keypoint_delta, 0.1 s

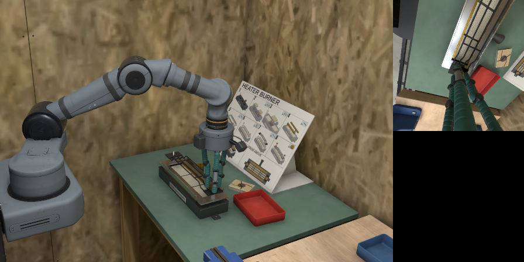R 76 723 1238, 0 100 0, -9 0 100, 25. Base. Camera 826, 1 40 92, 100 -3 0

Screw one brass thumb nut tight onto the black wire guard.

R500500501490500485512500513 B500500500
